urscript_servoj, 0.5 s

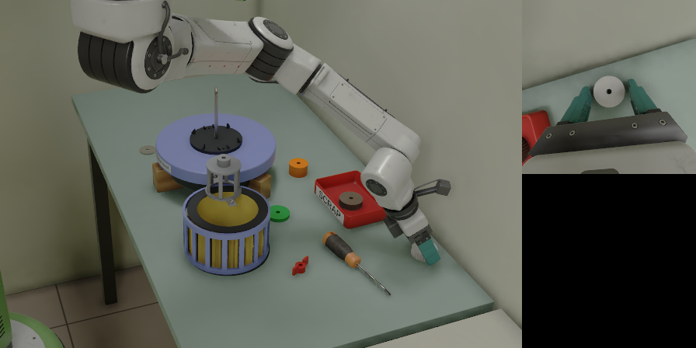R joints -74 74 118 74 -51 -38 124, 815 335 19, 43 25 -87, 50 -87 0, 66. Torso joints 481. Base. Camera 760 -981 998, -18 82 -54, 97 24 3
servoj([-1.2976, 1.2873, 2.0535, 1.2972, -0.8944, -0.6691, 2.1621])
rq_move(76)
set_torso([0.481])
set_base([0.000, 0.000, 0.0000])

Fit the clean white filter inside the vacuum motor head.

rq_move(128)
set_base([0.000, 0.000, -0.0001])
